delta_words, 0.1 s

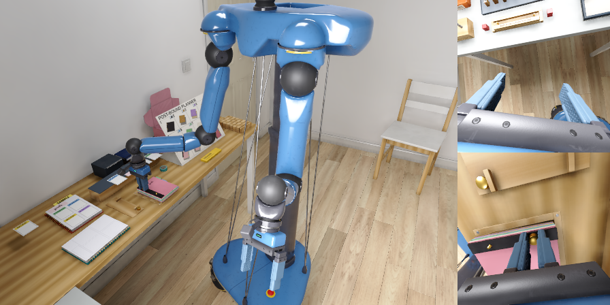R -442 874 1178, 0 100 0, -83 0 55, 17. L 54 674 516, -16 89 -43, -65 23 72, 94. Base. Camera 919, -2 51 86, 100 4 0

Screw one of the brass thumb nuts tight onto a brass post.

R away 1 cw 25 close 17 L right 0 B500500500
